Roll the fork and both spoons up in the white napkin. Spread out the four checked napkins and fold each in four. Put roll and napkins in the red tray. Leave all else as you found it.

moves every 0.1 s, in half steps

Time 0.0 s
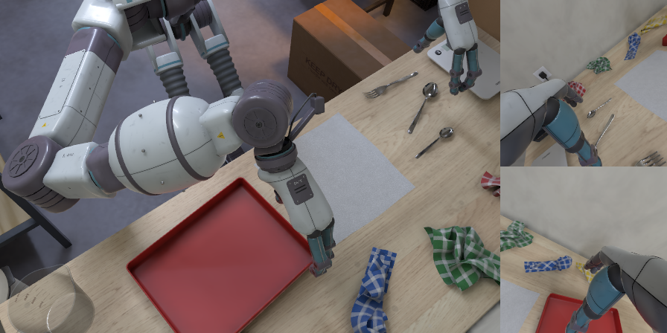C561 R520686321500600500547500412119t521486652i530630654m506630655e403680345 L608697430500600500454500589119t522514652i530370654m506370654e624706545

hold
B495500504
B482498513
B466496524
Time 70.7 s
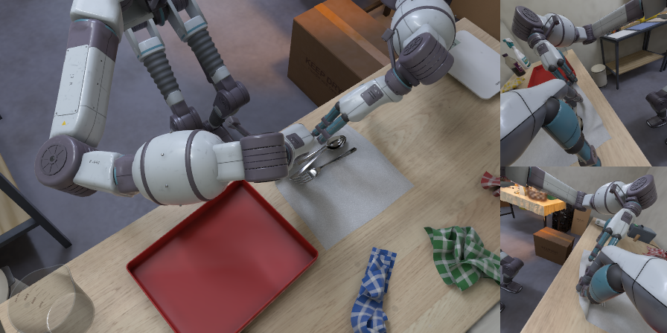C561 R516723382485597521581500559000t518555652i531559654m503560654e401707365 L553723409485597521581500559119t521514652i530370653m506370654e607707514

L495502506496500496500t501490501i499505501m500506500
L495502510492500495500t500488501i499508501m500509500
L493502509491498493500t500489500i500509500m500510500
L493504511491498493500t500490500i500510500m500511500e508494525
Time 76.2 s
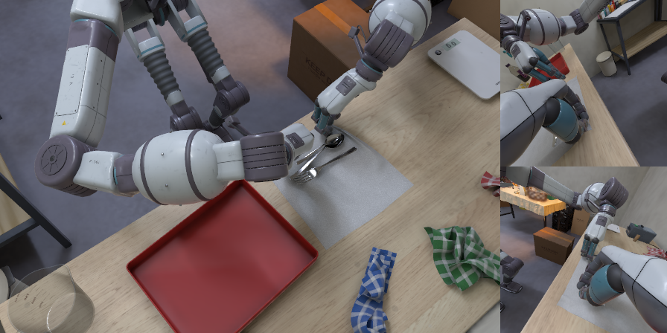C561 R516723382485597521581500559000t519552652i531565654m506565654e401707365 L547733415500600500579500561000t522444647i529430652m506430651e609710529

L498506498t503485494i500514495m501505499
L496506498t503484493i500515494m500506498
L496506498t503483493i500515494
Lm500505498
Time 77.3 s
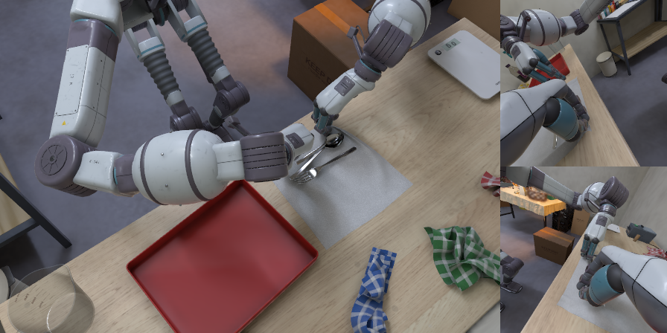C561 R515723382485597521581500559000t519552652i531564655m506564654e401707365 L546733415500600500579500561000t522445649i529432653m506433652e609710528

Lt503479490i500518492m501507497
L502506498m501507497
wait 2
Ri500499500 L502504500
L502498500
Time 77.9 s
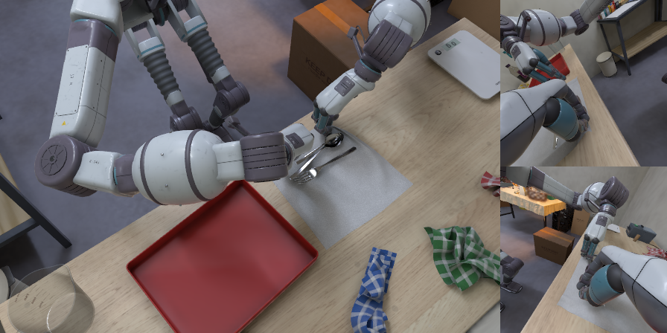C561 R515723382485597521581500559000t519552652i531564655m506564654e401707365 L546733414500600500579500561000t522445649i529433653m506433652e609711528

Rt501502499 L502490500
Ri500499499 L502484498
L504482498
L504482498
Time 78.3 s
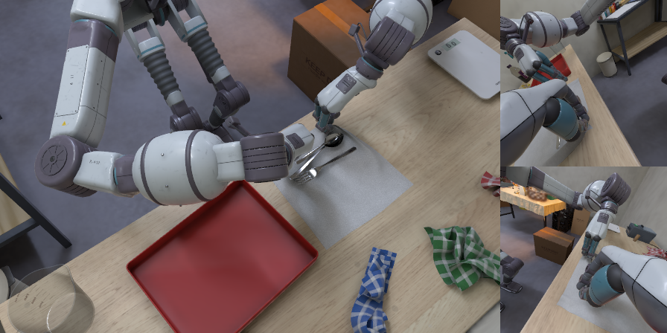C561 R516723382485597521581500559000t519551652i531564655m506564654e401707365 L547731414500600500579500561000t522445649i529433653m506433653e609709527

L504482496502500502500
L507484491508500505500
L511484487511500509500
L514484481515502511500
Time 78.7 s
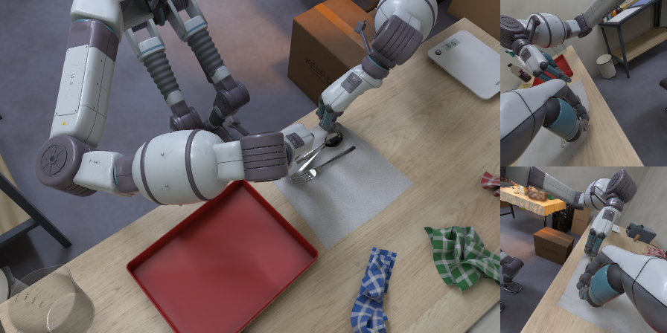C561 R516723382485597521581500559000t519552652i531564654m506564654e401707365 L548727413497600504579500561000t522445649i529433653m506433653e609708524

L516484479517502514500
L516486479519502514500
L516490481517502512500
L513492485513502509500
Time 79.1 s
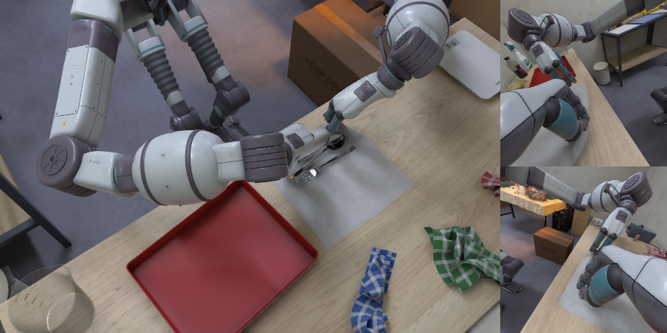C561 R516723382485597521581500559000t519552652i531564654m506564654e401707365 L551724409487598517580500559000t522445649i529433653m506433653e607708515

L507496491510502505500
L502498496
hold
hold
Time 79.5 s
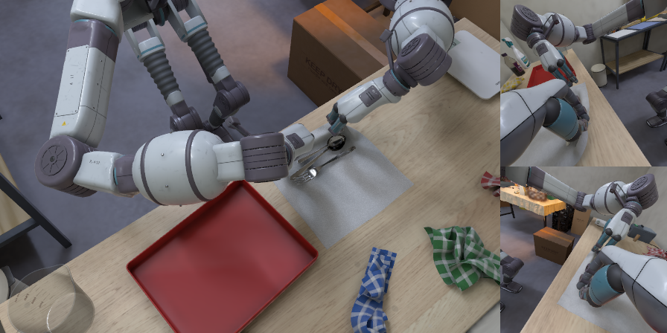C561 R516723382485597521581500559000t519552652i531564654m506564654e401707365 L552723408485597521581500559000t522445649i529433653m506433653e607707512

hold
hold
R496502504496502498500t501499500i500502500m500502500
R493504509493504493500t501489501i501512501m500510500
R491504515489504491500t501479501i501519501m500518500e468494501
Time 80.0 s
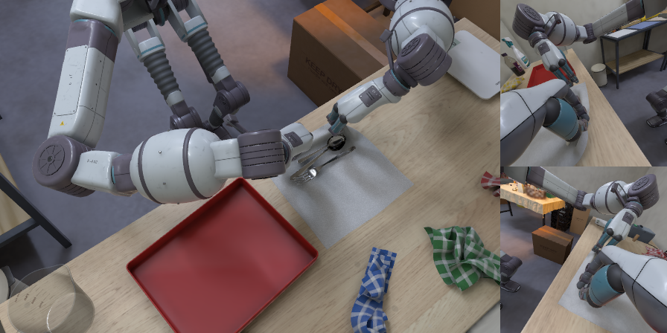C561 R515723382486597519582500558000t519551652i531566654m506565654e398708365 L552723408485597521581499559000t522445649i529433653m506433653e607707512

R490504519485506491500t501479501i499519501m500514500
R490504519485506491500i499513499m500513500
R490508519485506489500i499506499
R490510517487506489500
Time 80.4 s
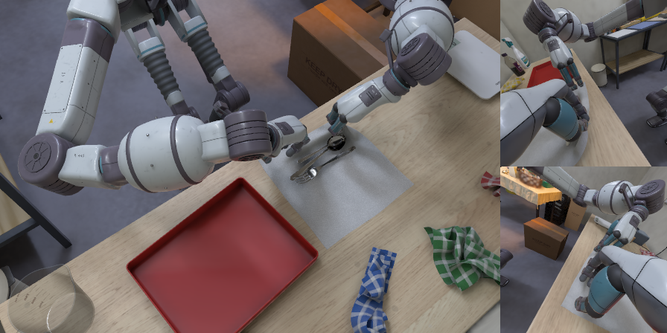C561 R513725386494600508584501554037t521529653i531587655m506585654e391707366 L552723408485597521581500559000t522445649i529433653m506433653e607707513

R490510517487506491500t501500500i499500500
R493510513491504493500
R495508510494502495500
R497510506496500498500
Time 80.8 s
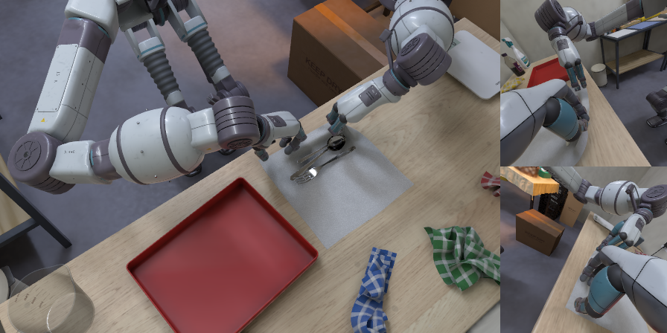C561 R512727388499600501586500551038t521529653i530587655m506587654e386708367 L552723408485597521581500559000t522445649i529433653m506433653e607707513

R500510502
R500512500
R498512500
R498514502
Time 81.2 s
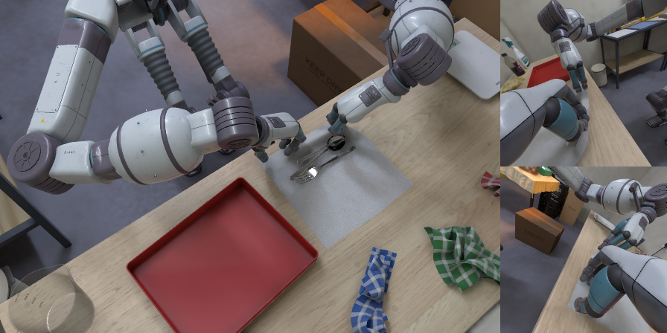C561 R512729389500600500586500551038t521529653i530587655m506587654e385709367 L552723408485597521581499559000t522445649i529433653m506433653e607707512

R500514502
R500514500
R500512500
R500510500
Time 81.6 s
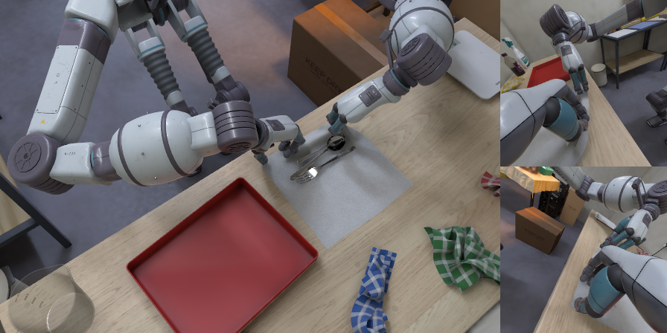C561 R512731389500600500586500551038t521529653i530587655m506587654e385710368 L552723408485597521581499559000t522445649i529433653m506433653e607707512

R500508500
hold
hold
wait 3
R500504500
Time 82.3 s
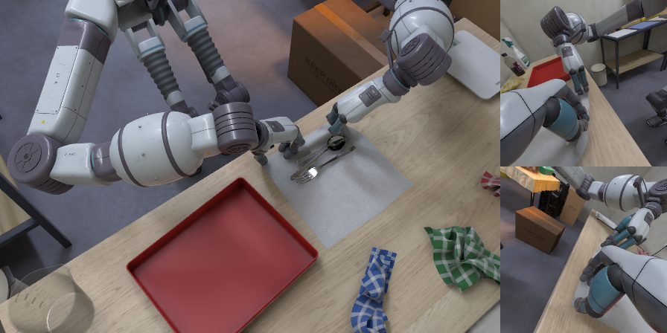C561 R512733389500600500586500552038t521529653i530587655m506587654e384710368 L552723408485597521581499559000t522445649i529433653m506433653e607707512

R500506500
R500508500
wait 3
R500506500
hold
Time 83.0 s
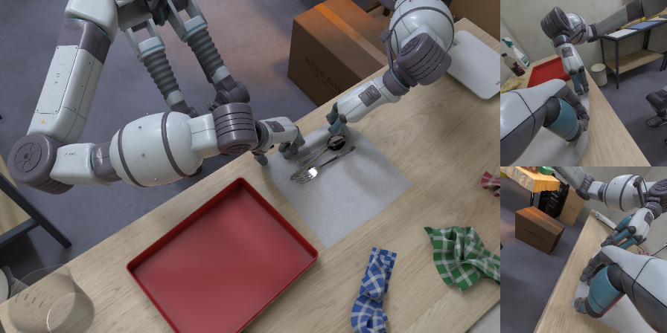C561 R512733389500600500586500551038t521529653i530587654m506587654e384711368 L552723408485597521581499559000t522445649i529433653m506433653e607707512

hold
Rt500500501
Ri501500501
R500508500
hold
Ri500501500
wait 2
Rt500502500i500499500
R500508500t500506500i500495500m500497501
R502508502t500507500i500494500m500496501
R506508503t500508499i500494500m500495500
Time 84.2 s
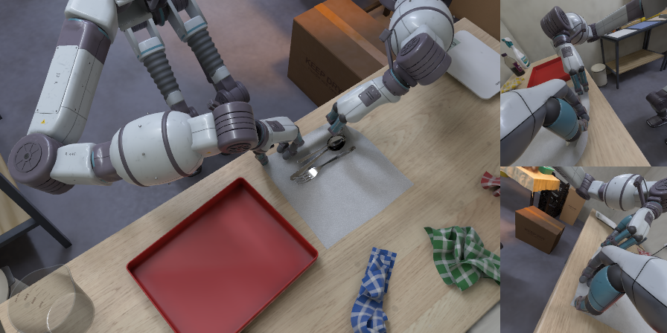C561 R512733389500600499586501551031t521531654i530582655m506584655e385710368 L552723408485597521581499559000t522445649i529433653m506433653e607707512

R508506505t500508499i500494500m500494500
R508506505t500508499i500494500m500494500 L502502500500500502500
R508506505i500494500m500494500
R506506505t500505500i500494500m500494500 L500500500
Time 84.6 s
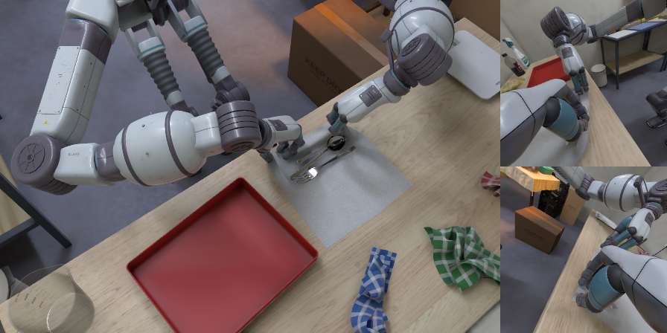C561 R514733390500600499586500551017t521538653i530574655m506576655e386711368 L552723408485597521581500559000t522445649i529433653m506433653e607708513

R506506503t500504500i500494500m500494500
R506506503t500505500i500494500m500494500
R506508503t500506500i500493500m500494500
R506508505t500506500i500493500m500494500
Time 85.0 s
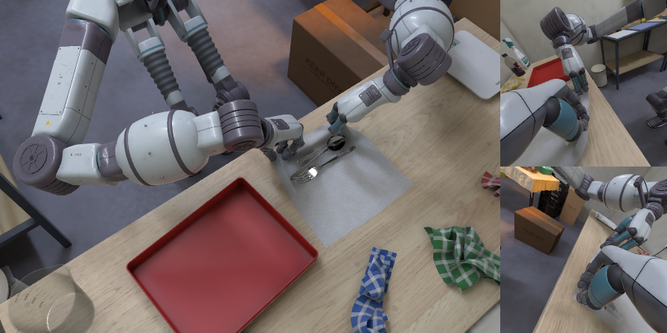C561 R515733390500600500586500551005t521543654i530568656m506569655e387711368 L552723408485597521581500559000t522445649i529433653m506433653e607708513

R506508505t500506500i500492499m500494500
R504506502t500507499m500494499
Rt501509499i500496499m500494499
Rt501508499
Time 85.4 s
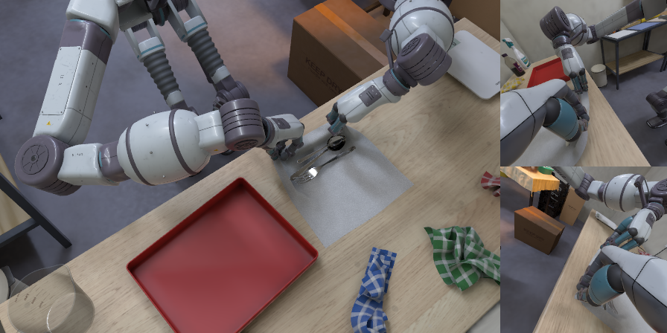C561 R515733391500600499586501551000t521547654i530562655m505562655e388711367 L552723408485597521581500559000t522445649i529433653m506433653e607708513

Rt501509499
Rt501512496i499493497m501497498
Rt503525491i499485494m501492496
Rt505535484i498478490m501488494
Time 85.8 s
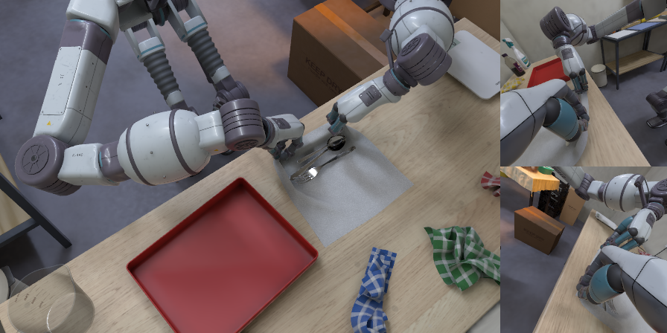C561 R515733391500600499586501552000t520551653i531560654m506561654e388711367 L552723408485597521581500559000t522445649i529433653m506433653e607708513

Rt505535483i498478489
Rm502490494
Rt506533484
Ri498477489 Le502492502
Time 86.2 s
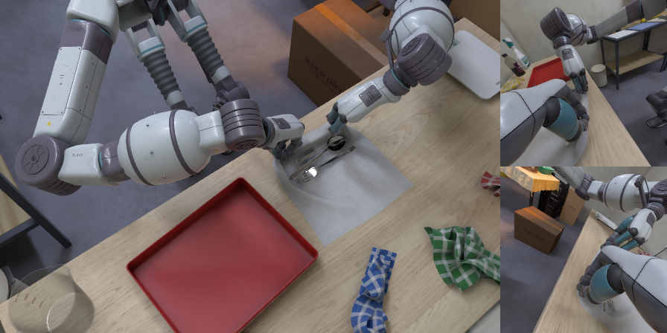C561 R515733391500600499586500552000t519553653i530562655m507560654e388711367 L552723408485597521581500559000t522445649i529433653m506433653e607708513

Rt506532485
hold
Rm499489494
hold
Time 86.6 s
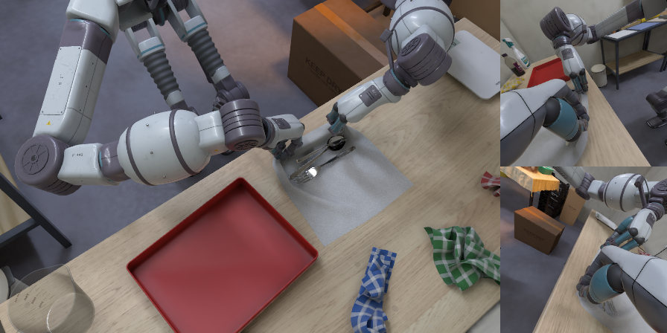C561 R515733391500600500586500552000t519554653i530562655m505559654e388711368 L552723408485597521581500559000t522445649i529433653m506433653e607707513

R500504500
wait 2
R500498498
R500492498 L502500498
R502484496
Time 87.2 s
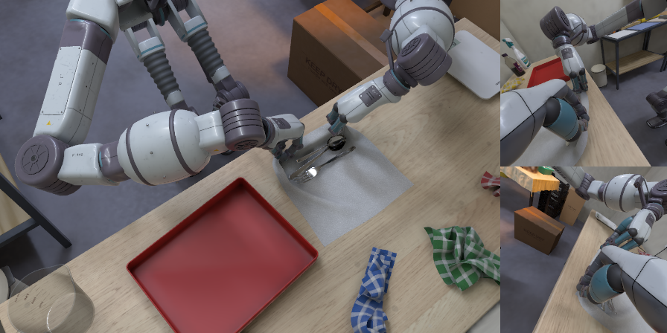C561 R515733391500600500586500552000t518554652i530561655m504558653e388711367 L552723408485597521581500559000t522445649i529433653m506433653e607707513

R502480496 L502500498
R503478494502500500500
R503480494 L502500496
R505482488508498505500
